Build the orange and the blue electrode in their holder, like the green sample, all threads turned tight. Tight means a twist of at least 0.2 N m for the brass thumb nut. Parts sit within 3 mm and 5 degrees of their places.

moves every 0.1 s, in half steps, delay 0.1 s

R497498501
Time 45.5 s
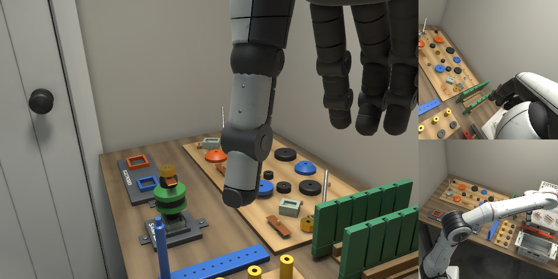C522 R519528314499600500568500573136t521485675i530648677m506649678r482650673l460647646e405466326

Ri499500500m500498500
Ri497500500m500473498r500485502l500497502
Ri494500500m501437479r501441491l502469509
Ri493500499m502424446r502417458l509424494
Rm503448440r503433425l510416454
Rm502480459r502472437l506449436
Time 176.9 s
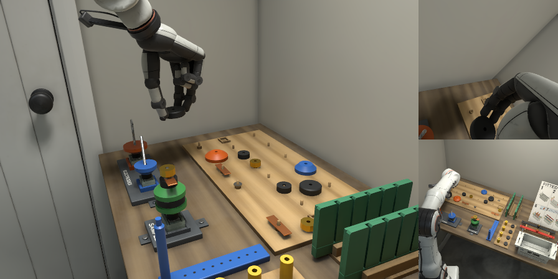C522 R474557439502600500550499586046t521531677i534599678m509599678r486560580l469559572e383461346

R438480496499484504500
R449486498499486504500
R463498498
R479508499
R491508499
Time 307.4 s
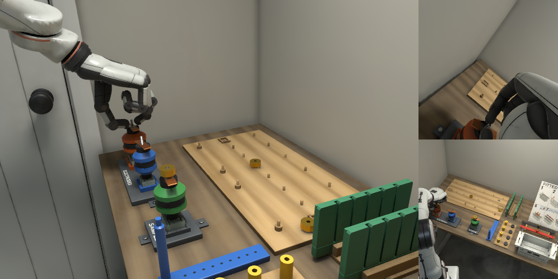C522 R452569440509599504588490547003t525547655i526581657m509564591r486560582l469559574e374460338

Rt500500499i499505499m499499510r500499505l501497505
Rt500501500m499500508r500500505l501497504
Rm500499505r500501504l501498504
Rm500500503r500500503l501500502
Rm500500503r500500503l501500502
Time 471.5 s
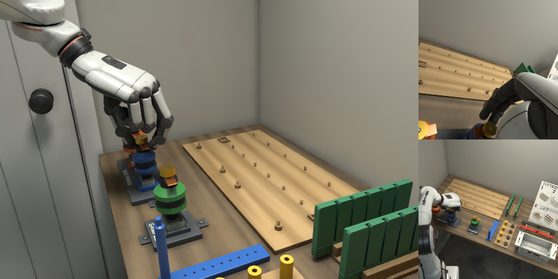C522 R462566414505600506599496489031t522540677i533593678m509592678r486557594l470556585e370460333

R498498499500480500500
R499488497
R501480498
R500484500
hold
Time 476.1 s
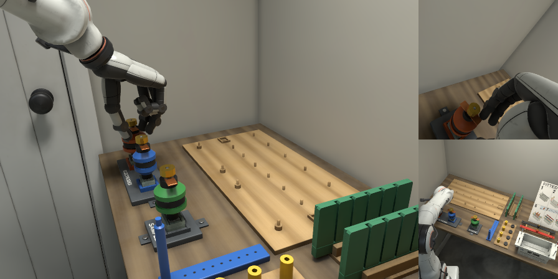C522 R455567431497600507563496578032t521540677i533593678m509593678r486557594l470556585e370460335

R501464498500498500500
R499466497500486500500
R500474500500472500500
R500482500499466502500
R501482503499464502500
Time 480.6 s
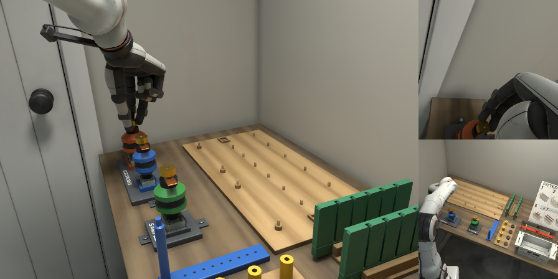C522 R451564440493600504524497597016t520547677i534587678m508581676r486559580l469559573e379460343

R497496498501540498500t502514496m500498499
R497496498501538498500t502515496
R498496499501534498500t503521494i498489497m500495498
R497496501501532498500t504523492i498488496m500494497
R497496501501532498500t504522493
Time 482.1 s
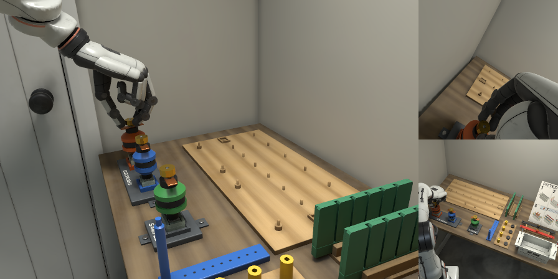C522 R450564440500600508593497536016t520547677i534587678m508581676r486561579l469559572e373460336

hold
hold
R501498498501500498500
hold
hold
Rt504523493
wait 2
Rt504522493
hold
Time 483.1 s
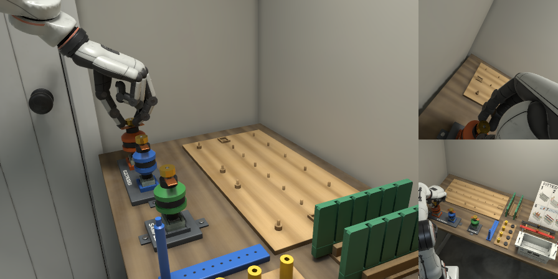C522 R450564440501600507595497532016t520547677i534587678m508581676r486561579l469559572e373460337

Rt503521493m500495498
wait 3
R501496498501496498500t503517495i498491497m501498499r499500501l500500501
R501496498501492498500t502506498i499498499m501505501r500498506l502497504
R501496498501490498500t502495500i499505500m501512502r500497511l502496508
R501496498501488498500t501491500i499507500m500512502r500498507l501498506
R501496498500478500500t501489500i500507499m500509501l500499504
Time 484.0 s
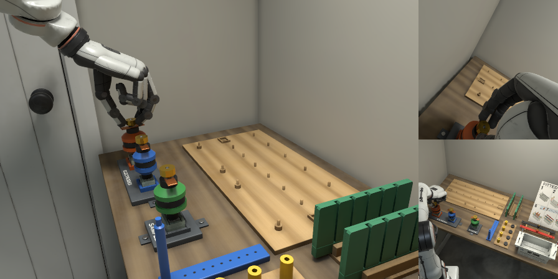C522 R450563440501600508593496537024t521545676i533590678m509590677r486558588l470556578e373460336

R499498497500468500500t500495500i500503500m500503500r500500503l500500502
R502498497500466500500l500500502
R502498497502466501500r500500503l500500503
R502498497502466501500r500500503
R502500497501470498500l501500502
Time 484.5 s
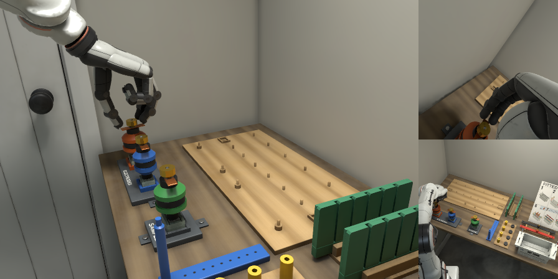C522 R450563440498600507578497563036t521538677i533595678m509595678r486557592l469555583e371460334

R504500498500470500500
R502500497500470500500
R501500498502470501500l500500501
R501500498502466501500
R503498499500464500500
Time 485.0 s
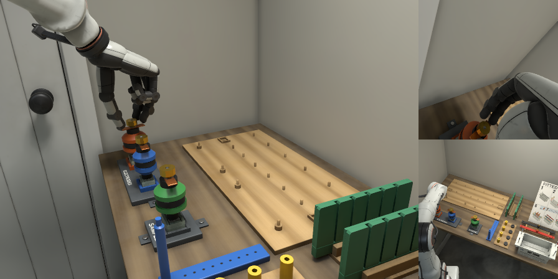C522 R450563440497600506556497583036t521538677i533595678m509595678r486557594l470555585e372460336

R503498499500464500500
R503500499502464501500
R503500499502462501500
R501500498499464502500
R501500498499464502500
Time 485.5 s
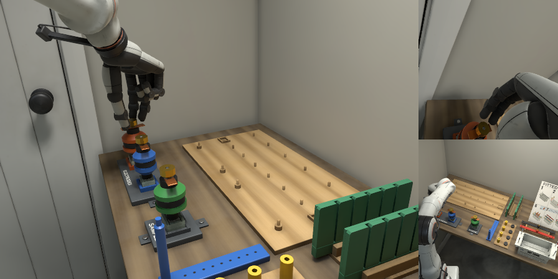C522 R451563440495600505524496597036t521538677i533595678m509595678r486557594l470555585e377460341

R501500498500462500500
R503502499500464500500
R501502498499464502500
R500502500499464502500
R500502500499466502500
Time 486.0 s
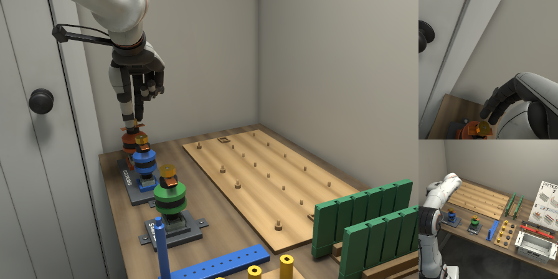C522 R451563440493600503489496599036t521538677i533595678m509595678r486557594l470555585e386461348

R501500498499480502500
hold
hold
hold
Rt500503500i500496500m500497500
R498500499t500509500i500490500m500491500
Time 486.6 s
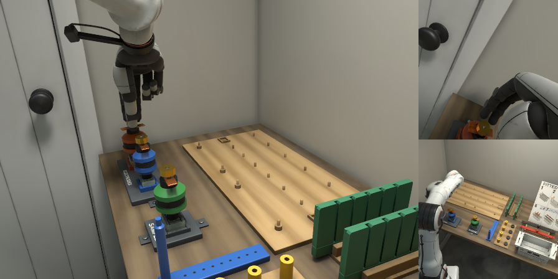C522 R451563440492600502477497597036t521538677i533595678m509595678r486557594l470555585e391462351

Rt500501500i500498500m500499500
Rt501515496i499493497m500493497r500500497l501500498
Rt503530489i498486494m499487494r500500496l501500496
Rt505545480i497476491m499478490r500500496
R498498499501504498500t504536485i497479493m499484493r500500496l501501496
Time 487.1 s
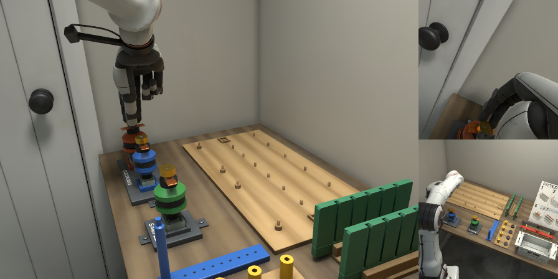C522 R451564440492600502477497597015t522550674i534588677m508585676r486557591l470555582e391462351

R499496497501518498500i496478492r500500496l501501496
R499496497500532500500t503527489i496481494m500490496r500500496
R498498496502538501500t504530488i496480493m500489496r500501496l500501497
R497498498503538499500t505535485i496478492m500486494r500501496l500501497
R497498498501538498500t506539482i495475490m499484492r499501496l500501497
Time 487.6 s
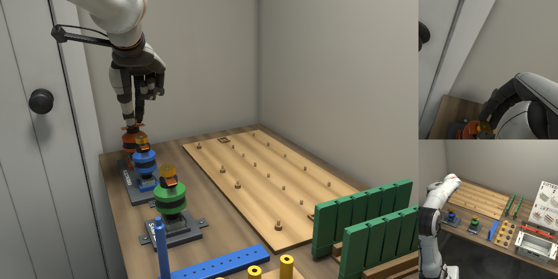C522 R451564440493600504501496600013t521551674i534588678m508584676r486558585l470557576e386461348

R498498499500538500500t506541480i495474489m499483491r499501496l500501497
R498498499500538500500
R497496498501538498500m500483492r500502498l500501498
R497496498499538497500
R497498498499538497500
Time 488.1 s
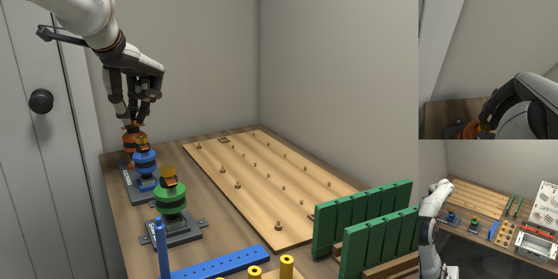C522 R451564440494600506533496594012t521552674i534588678m508584675r486559580l469559573e377460341

R498498499501536498500
R498498499500534500500
R498498499500532500500
R497496501500530500500
R497496501500530500500t507539481m500484492r499501499
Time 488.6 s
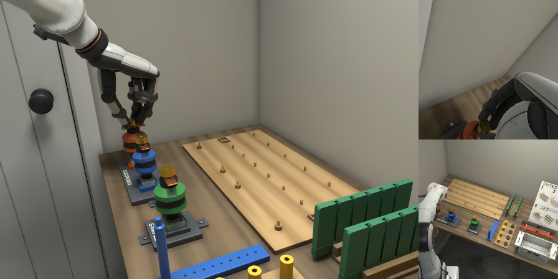C522 R450564440496600508564496577012t521552674i534588678m508584675r486560580l469559572e372460336

R498498499500530500500
R498498499500530500500
R498498499498534499500
R498498499498536499500
R498498499500536500500
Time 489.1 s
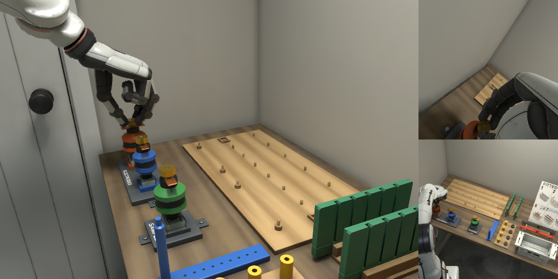C522 R450564440499600508584496554013t521552674i534588678m508584675r485561579l469559572e371460334

R498498499500536500500
R500498500500526500500
hold
Rt507535484i495475490m500486494l500501500
Rt508538482i495473489m500484493
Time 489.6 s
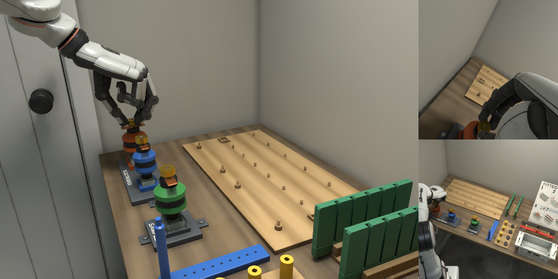C522 R450564440501600509593496535013t521552674i534588678m508584675r485561579l469559572e373460336

Rt508539482r500501500
Rt508539481
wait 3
R501498498500494500500t507535485i495475490m499486493
R501498498500486500500t503517494i498489496m500493497
R499498497500484500500t499500500i501500500m501500500
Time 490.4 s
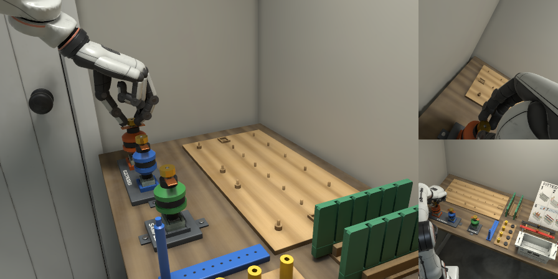C522 R450564440501600508593496537013t522552674i534588678m508584675r486561579l468560572e373460336

R499498497502484501500t499499500i500501500m501501500
R501498498500476500500t499499500i500501500m500502500
R502496497500468500500t500499499i499502500m500502500
R502496497500466500500t500497499i500503499m500504500
R502498497501468498500t500490501i499507500m500510502r500497504l501498505
